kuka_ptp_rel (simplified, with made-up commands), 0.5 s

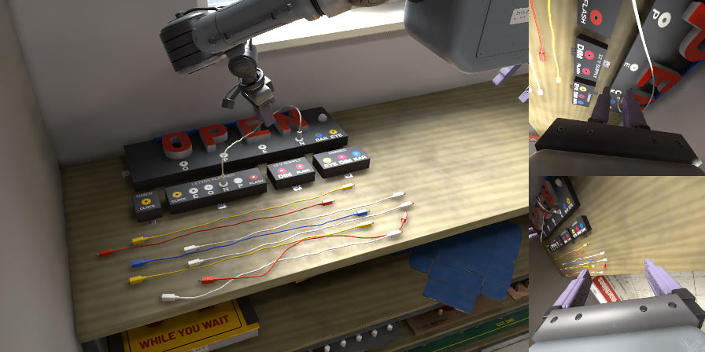R joints -53 50 34 132 -73 -5 -70, 209 -319 240, 13 51 -85, -18 -83 -53, 94. L joints 42 54 -68 91 -56 -11 34, 457 266 136, 11 -32 -94, 98 21 4, 25. Torso joints 627. Base. Camera -693 687 897, 74 -27 -62, -34 -94 0

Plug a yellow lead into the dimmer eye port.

L: PTP_REL {A1 1.16, A2 7.83, A3 -3.77, A4 4.89, A5 -9.05, A6 -11.74, A7 -3.89}
